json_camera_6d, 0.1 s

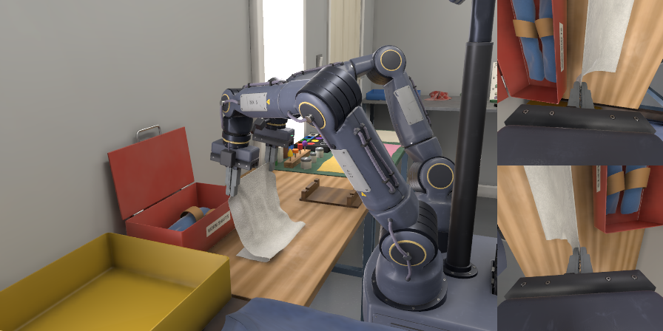R 62 2 1351, -9 93 34, -88 -23 40, 2. L -42 62 1155, -9 94 34, 88 23 -41, 2. Camera 560, -4 -96 -28
{"right": {"position": [0.062, 0.002, 1.351], "rotation": [-0.458, 0.268, -0.848, -0.884, -0.235, 0.404], "gripper": 0.002}, "left": {"position": [-0.042, 0.062, 1.155], "rotation": [0.460, -0.260, 0.849, 0.883, 0.231, -0.408], "gripper": 0.002}}

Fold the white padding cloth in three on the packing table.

{"right": {"position": [0.056, 0.002, 1.353], "rotation": [-0.459, 0.268, -0.847, -0.884, -0.235, 0.404], "gripper": 0.002}, "left": {"position": [-0.048, 0.062, 1.158], "rotation": [0.460, -0.260, 0.849, 0.883, 0.231, -0.407], "gripper": 0.000}}
